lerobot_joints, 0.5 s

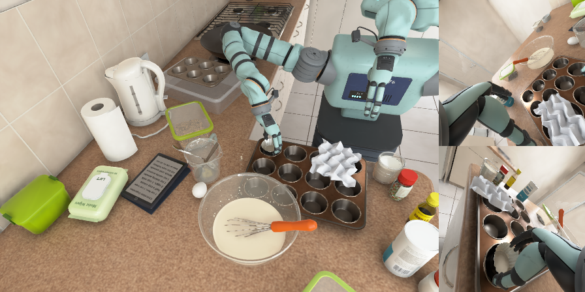R joints 92 116 -81 134 120 -48 6, 408 -298 952, 0 0 -100, 74 67 0, 56, tips 13 4 104, 18 72 105, 3 73 105. L joints 158 41 -93 102 137 -95 120, 401 -59 1162, 0 0 -100, -100 0 0, 81, tips 13 11 103, 17 -89 104, 3 -90 105. Torso joints 169. Camera 1049 -188 1589, -65 -30 -70, -35 93 -9
{"right_j1.pos": 91.9, "right_j2.pos": 115.7, "right_j3.pos": -80.6, "right_j4.pos": 134.3, "right_j5.pos": 119.7, "right_j6.pos": -47.7, "right_j7.pos": 6.4, "right_grip.pos": 69, "right_thumb_x.pos": 12.8, "right_thumb_y.pos": 4.0, "right_thumb_z.pos": 104.4, "right_index_x.pos": 18.0, "right_index_y.pos": 72.2, "right_index_z.pos": 105.4, "right_middle_x.pos": 3.5, "right_middle_y.pos": 73.0, "right_middle_z.pos": 105.4, "left_j1.pos": 158.5, "left_j2.pos": 40.6, "left_j3.pos": -93.4, "left_j4.pos": 102.0, "left_j5.pos": 137.1, "left_j6.pos": -94.9, "left_j7.pos": 120.0, "left_grip.pos": 100, "left_thumb_x.pos": 12.7, "left_thumb_y.pos": 10.5, "left_thumb_z.pos": 103.2, "left_index_x.pos": 17.4, "left_index_y.pos": -89.1, "left_index_z.pos": 104.2, "left_middle_x.pos": 3.4, "left_middle_y.pos": -89.5, "left_middle_z.pos": 105.3, "t1.pos": 168.9}

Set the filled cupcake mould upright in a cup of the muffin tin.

{"right_j1.pos": 91.0, "right_j2.pos": 115.5, "right_j3.pos": -81.1, "right_j4.pos": 134.4, "right_j5.pos": 118.3, "right_j6.pos": -46.4, "right_j7.pos": 6.1, "right_grip.pos": 51, "right_thumb_x.pos": 12.9, "right_thumb_y.pos": 9.7, "right_thumb_z.pos": 104.5, "right_index_x.pos": 17.7, "right_index_y.pos": 68.7, "right_index_z.pos": 105.4, "right_middle_x.pos": 3.5, "right_middle_y.pos": 71.1, "right_middle_z.pos": 105.4, "left_j1.pos": 158.5, "left_j2.pos": 40.6, "left_j3.pos": -93.4, "left_j4.pos": 102.1, "left_j5.pos": 137.1, "left_j6.pos": -94.9, "left_j7.pos": 120.0, "left_grip.pos": 100, "left_thumb_x.pos": 12.7, "left_thumb_y.pos": 10.3, "left_thumb_z.pos": 103.3, "left_index_x.pos": 17.8, "left_index_y.pos": -89.0, "left_index_z.pos": 104.3, "left_middle_x.pos": 3.4, "left_middle_y.pos": -89.5, "left_middle_z.pos": 105.3, "t1.pos": 169.0}
